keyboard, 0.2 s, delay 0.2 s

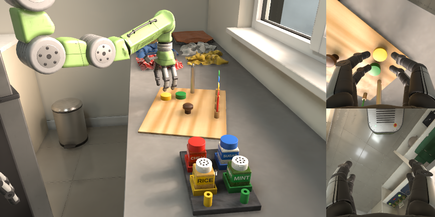R -352 371 341, 0 100 0, 77 0 64, 126, tips 18 -74 147, 18 74 147, -18 74 147, -18 -74 147. L 0 437 1071, 0 100 0, -42 0 91, 47, tips 18 31 146, 18 -31 147, -18 -31 147, -18 30 146. Base. Camera 508, -1 46 89, 100 2 0

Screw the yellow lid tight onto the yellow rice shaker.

L> d1 f17 s1 x5 thumb 0 -3 1 index 0 4 1 middle 0 4 0 ring 0 -3 1
